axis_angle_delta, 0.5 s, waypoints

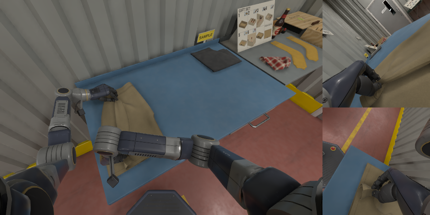R 292 166 852, 27 -39 -88, -15 89 -43, 0, tips 12 38 125, 21 52 126, 6 55 126, -13 50 122, -28 52 110. L 622 264 853, 33 -39 -86, -36 79 -49, 0, tips 16 -38 124, 22 -52 126, 4 -52 126, -13 -50 122, -28 -52 109. Base. Head 0 53. Camera 108 2 1448, 60 0 -80, 0 -100 0

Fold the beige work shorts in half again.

right position: -0.3 0.5 0.4; gripper: 3.8; thumb: 0.3 -1.7 -0.1; index: 0.0 2.2 0.0; middle: -0.2 1.8 0.0; ring: 0.1 2.3 -0.1; little: 0.1 2.3 -0.1
left position: -0.2 0.5 0.3; gripper: 3.7; thumb: -0.1 1.8 0.0; index: -0.1 -2.1 -0.1; middle: 0.0 -2.1 0.0; ring: 0.0 -2.3 0.0; little: 0.1 -2.3 0.0
base: 0.0 0.0 0.0
head: 0.0 -0.1
